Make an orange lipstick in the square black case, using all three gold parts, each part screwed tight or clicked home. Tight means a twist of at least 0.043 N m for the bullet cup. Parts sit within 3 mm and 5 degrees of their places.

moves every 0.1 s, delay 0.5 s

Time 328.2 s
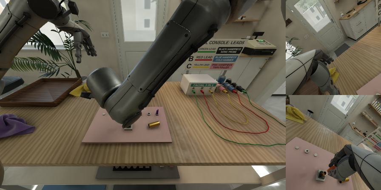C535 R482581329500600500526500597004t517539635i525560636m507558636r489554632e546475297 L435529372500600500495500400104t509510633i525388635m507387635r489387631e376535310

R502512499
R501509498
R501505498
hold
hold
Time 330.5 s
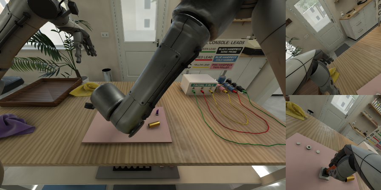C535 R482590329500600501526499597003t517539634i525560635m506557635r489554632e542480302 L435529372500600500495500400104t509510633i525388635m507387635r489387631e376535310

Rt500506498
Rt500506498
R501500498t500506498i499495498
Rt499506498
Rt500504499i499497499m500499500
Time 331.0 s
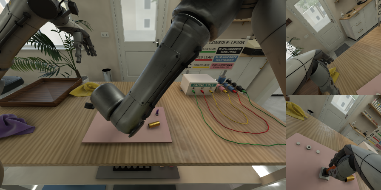C535 R482591329500600501526499597003t517539634i525560636m506557635r489554632e542481302 L435529372500600500495500400104t509510633i525388635m507387635r489387631e376535310

R501500499t500501500i500499500
Rt500499500i500501500m500501500
Rr500501500
Rt500499500i500501500m500501500r500502500
Rt500499500i500501500m500502500
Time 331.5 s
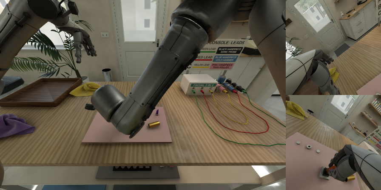C535 R482591329500600501526499597005t517538634i525561636m506558635r489554632e542481302 L435529372500600500495500400104t509510633i525388635m507387635r489387631e376535310

Rt500497500i500503500m500504500r500504500
Rt499494500i500508500m500511500r500508500
Rt499491500i499511500m500513500r500511500
Rt499491500i499509500m500511501r500514500
Rt499495500r500512500
Ri500502500
Rm501501500
hold
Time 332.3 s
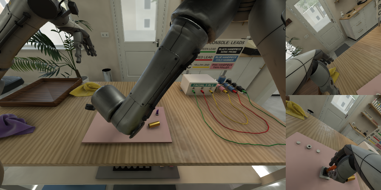C535 R482591329500600501526499597020t516532634i525569636m506568635r489563632e542481302 L435529372500600500495500400104t509510633i525388635m507387635r489387631e376535310

R501497499
R501487499e502492493
R502475501501501500500
R507469511501508500500
R514472523500518500500
R522486539499529500500
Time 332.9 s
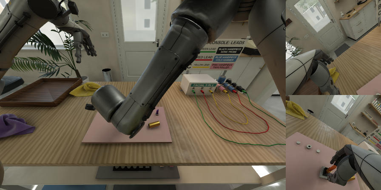C535 R482591329500600501526499597031t515527634i525574636m507574635r489575632e542481302 L435529372500600500495500400104t509510633i525388635m507387635r489387631e376535310

R528500551499537500500
R531510557500542500500
R532511557500543500500e484529523
R531513554500541499500
R528514549501536499500
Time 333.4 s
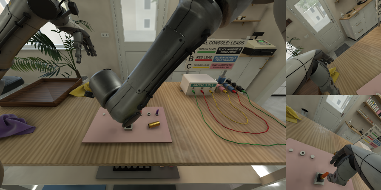C535 R486580336500600502542499591031t515527634i525574636m507574635r489575632e545476299 L435529372500600500495500400104t509510633i525388635m507387635r489387631e376535310

R521517536501527499500
R515517522501517500500
R507512509501508500500
hold
R501500499
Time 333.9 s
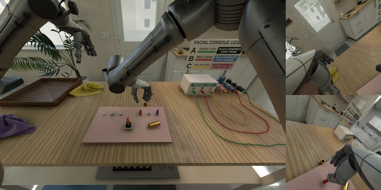C535 R501585364500600499591501541031t515527634i525574636m507574635r489575632e540490310 L435529372500600500495500400104t509510633i525388635m507387635r489387631e376535310

hold
R501501499
R500508499
R500516498
R500521498
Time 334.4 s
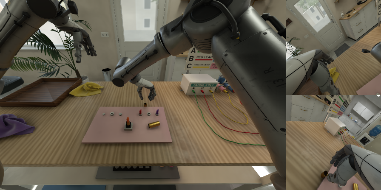C535 R506591372500600500598500521031t515527634i525574636m507574635r489575632e538497314 L435529372500600500495500400104t509510633i525388635m507387635r489387631e376535309

R500522499
R501520499e492514506
R501516499
R501510498
hold
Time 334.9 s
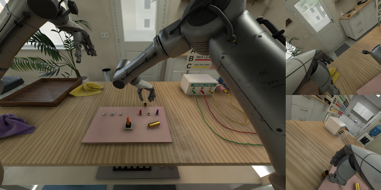C535 R505595372500600500598500521031t515527634i525574636m507574635r489575632e537500316 L435529372500600500495500400104t509510633i525388635m507387635r489387631e376535309

hold
hold
Rt501504500i500496500m500496500r500496500
Rt501505500i500494500m500495500r500494500
Rt501505500i500494500m500495500r500494500
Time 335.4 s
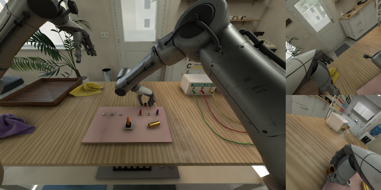C535 R505603372500600500598500521031t515527634i525574636m507574635r489575632e536503317 L435529372500600500495500400104t509510633i525388635m507387635r489387631e376535309

Rt501504500i500494500m500494500r500494500
Rt501503500i500494500m500495500r500494500
Rt501504500i500494500m500494500r500494500
Rt500501500i500494500m500494500r500494500
Ri500498499m500499499r500494500
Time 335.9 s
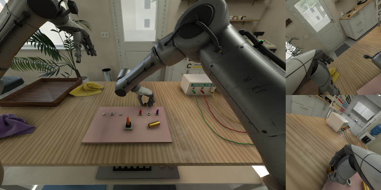C535 R505603372500600500598500521022t515532634i525569636m507570636r489569632e536503317 L435529372500600500495500400104t509510633i525388635m507387635r489387631e376535309

Rt501506498i499497498m500499498
Rt501510497i499497498
R501497499t501509498
R501492499t501507499i500495499m499498500
R501485499t500506499
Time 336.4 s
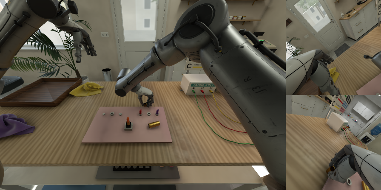C535 R505603372500600500598500521014t515532635i525563636m507563636r489560632e536503317 L435529372500600500495500400104t509510633i525388635m507387635r489387631e376535309

R501478499t500505499
R500469497t500504499i499496499
R499460496500499500500
R496456489500495500500
R491457479500489500500t500506498e503471481
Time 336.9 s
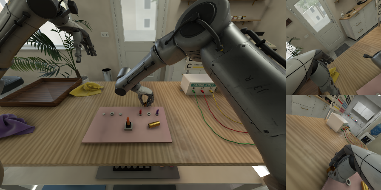C535 R505601372500600500598500521013t516535634i525563636m506565636r489558632e536502316 L435529372500600500495500400104t509510633i525388635m507387635r489387631e376535309

R484465467500483500500t500507498
R478478456500478500500t501508498i499494498m500497499r500499500
R474489449500474500500t500508498
R473496445499472500500t500508498
R473499446499472500500t500508498e498482481
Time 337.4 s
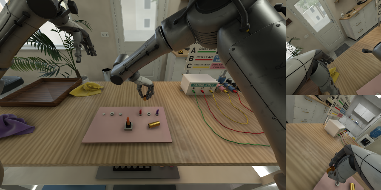C535 R503582368500600500596500528013t516534634i525563636m506564636r489558632e539490309 L435529372500600500495500400104t509510633i525388635m507387635r489387631e376535309

R475500449499473500500
R478501457499478500500
R484504467499484501500t500508498
R491505480499490501500t500508498
Rt500508498
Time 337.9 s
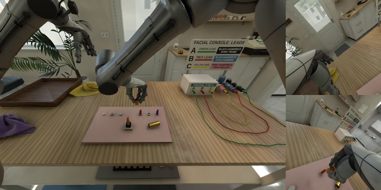C535 R490576344500600501574499567013t516535634i525563636m506564636r489557632e540477298 L435529372500600500495500400104t509510633i525388635m507387635r489387631e376535310

Rt500506499i499495499
Rt500506499
Rt500506499
R500504499501500500500t500507498
R500512499502500500500t500507498
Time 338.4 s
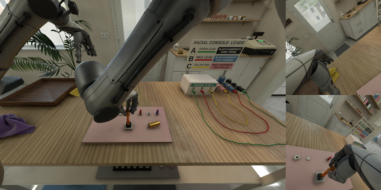C535 R483578330500600500555500584013t516534634i525563636m506564636r489557632e539474294 L435529372500600500495500400104t509510633i525388635m507387635r489387631e376535310

R500519499502500500500t500507498
R500521499t500507498
R501518499t500507498
R501513498t500507498
R501508498t499506498
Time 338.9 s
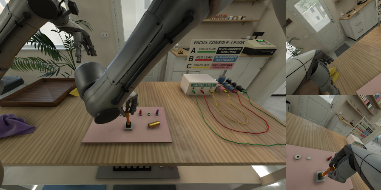C535 R482580330500600501555499584013t516534634i525563636m506564635r489557632e537475295 L435529372500600500495500400104t509510633i525388635m507387635r489387631e376535310

R501506499t499506498
R501505499t499507498
Rt500508499m501499500
Rt500509498
Rt499507499
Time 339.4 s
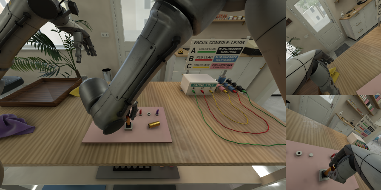C535 R482588329500600502555498584013t516534634i525563636m506564635r489557632e534478297 L435529372500600500495500400104t509510633i525388635m507387635r489387631e376535310

Rt499506498m500498499
Rt499506498
Rt499508498i499495498m500497499
R501504499t500509498i499494498e494502500
R501508499t500510498e492504501
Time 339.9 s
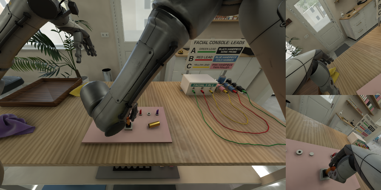C535 R482590330500600502555498584013t516534634i525562636m507564636r489557632e533480298 L435529372500600500495500400104t509510633i525388635m507387635r489387631e376535310

R501509498t500510498e493506503
R501506498t499509498e496506504
R501504499t499509498e497505504
R501503499t499509497e498505503
Rt500509497e498504503
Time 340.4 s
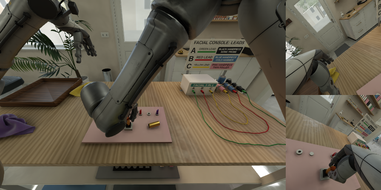C535 R482591330500600502555498584013t516534634i525562636m507564636r489557632e533480298 L435529372500600500495500400104t509510633i525388635m507387635r489387631e376535310

Rt500510497i498493497m500496498
R501499499t500511497i498492497
R501498499t500512497m499495498
R501496498t500512496
R501495498t499508498i499494498m500497499
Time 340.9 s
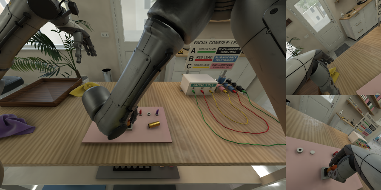C535 R482594330500600502555498584012t516535634i525563636m507564636r489557632e531481299 L435529372500600500495500400104t509510633i525388635m507387635r489387631e376535310

Rt499508498
Rt499508498
Rt499509498
Rt499509498
Rt499509498
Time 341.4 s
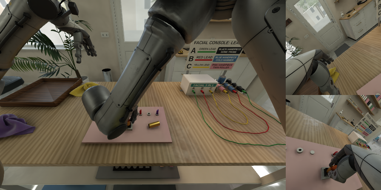C535 R482593329500600502555498584012t516535634i525563636m506564636r489557632e531480298 L435529372500600500495500400104t509510633i525388635m507387635r489387631e376535310

R501501499t499509497
R501504499t499509497
Rt499509497
Rt499509498
Rt499509498m500496499
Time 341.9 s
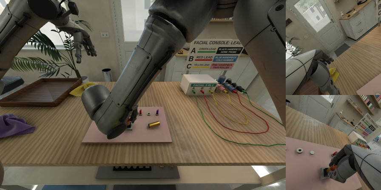C535 R482593329500600502555498584013t516534635i525563636m507564636r489557632e531480298 L435529372500600500495500400104t509510633i525388635m507387635r489387631e376535310

Rt499509498
Rt499507498i499495499m500497499
Rt500502499i500498499m500499499
Rt500499500i500501500m500501500
Rr500501500
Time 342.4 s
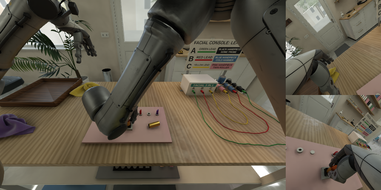C535 R482594329500600502555498584013t516535634i525563636m507564636r489557632e531481299 L435529372500600500495500400104t509510633i525388635m507387635r489387631e376535310

Rt500499500i500501500m500501500r500502500
Ri500501500m500501500r500502500
Rt500497500i500503500m500504500r500504500
Rt499494500i499509500m500508500r500508500
Rt499494500i500509500m500508500r500508499
Rt499497500r500509499
Rr500510500
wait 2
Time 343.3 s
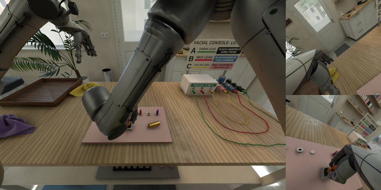C535 R482594329500600502555498584020t515531634i525566636m507568636r489560632e531481299 L435529372500600500495500400104t509510633i525388635m507387635r489387631e376535310

Rr500501500
R501498499
R501490499
R501480499
R500472499
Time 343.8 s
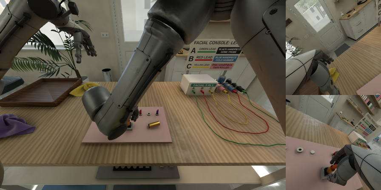C535 R482594329500600502555498584031t515527634i525574636m507575636r489575631e531481299 L435529372500600500495500400104t509510633i525388635m507387635r489387631e376535310

R500469499
R501471499
R501477499
R501487499500500499500
hold
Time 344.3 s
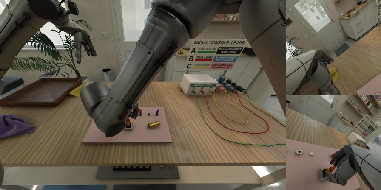C535 R482587329500600502555498584031t515527634i525574636m507575636r489575631e534478297 L435529372500600500495500400104t509510633i525388635m507387635r489387631e376535310

hold
R501499499
hold
Rt499497501i499506501m499496497r500499500
Rt497485502i497518502m498482484r499486493
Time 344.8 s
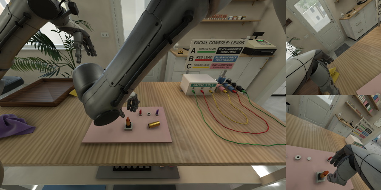C535 R482578329501600502555498584031t515527634i525574636m507575636r489575631e538474293 L435529372500600500495500400104t509510633i525388635m507387635r489387631e376535310

Rt496473500i496529500m499473464r499472474
Rt495470498i494529497m501480459r500470452
Rt497478497i494520497m501492465r500484455
Rm501500481r501497472
Rm500500491r501502488
Rr501501495
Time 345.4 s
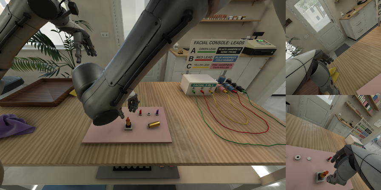C535 R482578329501600502555498584040t513517636i523587638m505561625r488565627e538474293 L435529372500600500495500400104t509510633i525388635m507387635r489387631e376535310

R501500499500498500500t500502500i499498500r500501497
R504500499499490499500t501506501i500495501
R507500500498481497500t501508500i500493500r500500499
R509500500498472495500t501510500i500494499e524500506
R510501500498467493500t502510500i500494499e528501507
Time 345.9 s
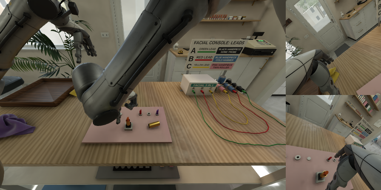C535 R482578329501600502555498584073t509491633i516612634m506547581r489543573e538474293 L435529372500600500495500400104t509510633i525388635m507387635r489387631e376535310

R511502499499465493500t502510500i500493499e532503509
R511502499499464493500t502510500i500491500e535506510
R511501499500464493500t502511500i500490500
R511501499501464493500t502511500i500489500
R512501499503465493500t502510500i500489500
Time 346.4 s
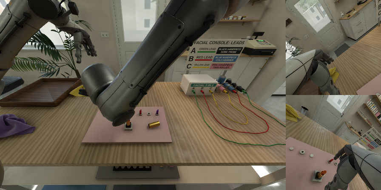C535 R485578330508600501521498598054t511503634i516600635m506547581r489544571e547473295 L435529372500600500495500400104t509510633i525388635m507387635r489387631e376535310

R512502498503465494500t500499500i500498500e538511508
R513502498504464494500t500503500i501495500m500500498r500500499
R513502498505464495500t500498500i500498500m501500500r500499500
R513502498505465495500t500502500i499495500r500500501
R514502498505465496500t500499500i499500500m500500501r500500501e542517501
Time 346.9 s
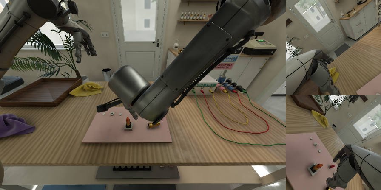C535 R490579330519598511459498591030t513519634i516584635m506547581r489543571e564476299 L435529372500600500495500400104t509510633i525388635m507387635r489387631e376535310

R513502498506464497500t500505499i500495499m500500499r500501499e543518499
R514502499507464498500t500501500i500499500m499500500r500500499e542519497
R515502499507465499500i500501500
R515502499507465499500t500503500i500497500m500500499
R515503500507464500500t500501500i500500501m500500501r500500501
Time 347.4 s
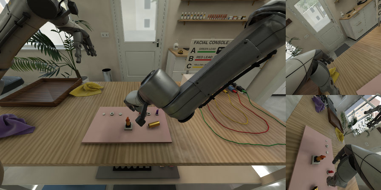C535 R496580330516594531413499549028t513519634i516580635m507547580r489543572e585483301 L435529372500600500495500400104t509510633i525388635m507387635r489387631e376535309

R515503501507464501500t500502500i500499500m500500501
R516502501507465503500i500501500m500500501
R516502501506465503500
R516502502506464504500
R515502503505464504500
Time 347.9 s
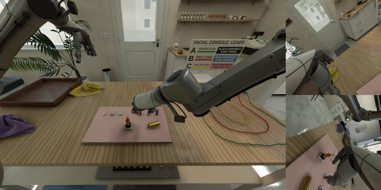C535 R502581330494588547401500487023t514523634i516577635m507547579r489543571e604491298 L434529372500600500495500400104t509510633i525388635m507387635r489387631e376535309

R515503503504465505500
R514503504504465506500
R514503504503464507500e499525520
R514503505503464507500e495528524
R513503505502464506500
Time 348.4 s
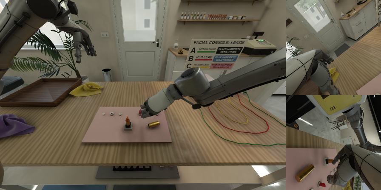C535 R508582331459580543428500431023t514523634i516578635m507547580r489543572e612496296 L434529372500600500495500400104t509510633i525388635m507387635r489387631e376535310

R512503505501464507500
R511504505499464507500
R510507505499467507500
R506517504499476504500e474522525
R503527502499487502500e481521519
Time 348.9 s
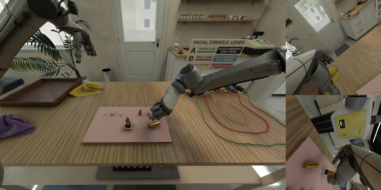C535 R513583331433572516476500403023t514523634i516578635m507547580r489543572e612505302 L434529372500600500495500400104t509510633i525388635m507387635r489387631e376535309

R501531499e488520514
R500529499500498500500e493518510
R500523499
R500517499
R501514499
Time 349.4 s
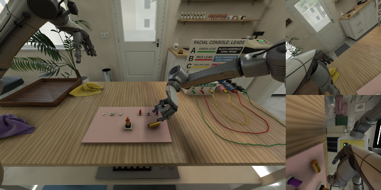C535 R518590332427564477530500405023t514523634i516578635m507547580r489543572e601518316 L434529372500600500495500400104t509510633i525388635m507387635r489387631e376535309

R501512499
R501508499
hold
hold
hold
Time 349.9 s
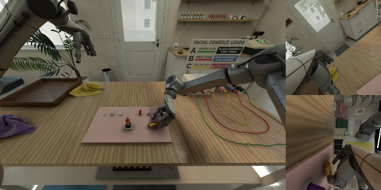C535 R518601332427564475532500405023t514523634i516578635m507547580r489543572e599524319 L434529372500600500495500400104t509510633i525388635m507387635r489387631e376535309

R500499499t501503500i500497500
Rt501504500i500495500
Rt501504500
Rt501504500i500495500
Ri500495500
Rt501503500i500495500
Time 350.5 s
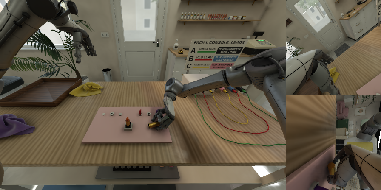C535 R518604332427564476532500405022t514524634i516578635m507547580r489543572e599526320 L434529372500600500495500400104t509510633i525388635m507387635r489387631e376535309

Rt501503500i500495500
Rt500503500i500495500
Rt501504500i500497500
Rt500503499i500496498m500500499r500500499
Rt500506498i501492497m500500497r500500497
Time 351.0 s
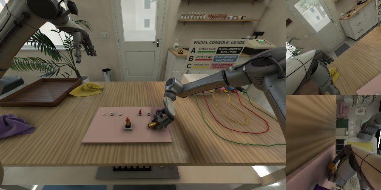C535 R518604332427564476532500405013t515529634i517570636m507547580r489543572e599526320 L434529372500600500495500400104t509510633i525388635m507387635r489387631e376535309

Rm500500496
R501497499t500508499r500500497
R501493499t501508499i501494499m500500497r500500497
R501490499t501508499m500500497r500500497
R500489499t500507498m500500497r500500497
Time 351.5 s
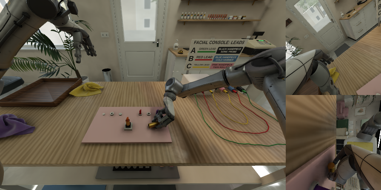C535 R518604332427564476532500405010t515530634i517567635m507547579r489543571e599526320 L434529372500600500495500400104t509510633i525388635m507387635r489387631e376535309

R500485499t500507498i501493498m500500497r500501497
R500477499e499487496
R501470499501500496500t500506498m500500497r500501498e496478494
R502467498504500490500e490468492
R502471499507500481500t500507498m500501498r500501498
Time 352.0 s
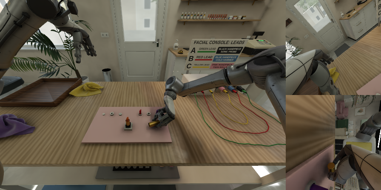C535 R518601332427564476532500405010t515531634i517567636m507547575r489543566e599525319 L434529372500600500495500400104t509510633i525388635m507387635r489387631e376535309

R502481499509500473500e472465496
R502490499510500468500e466471499
R502496499511500467500e459474501
R502498498511500466500e456479502
R502498498511500467500
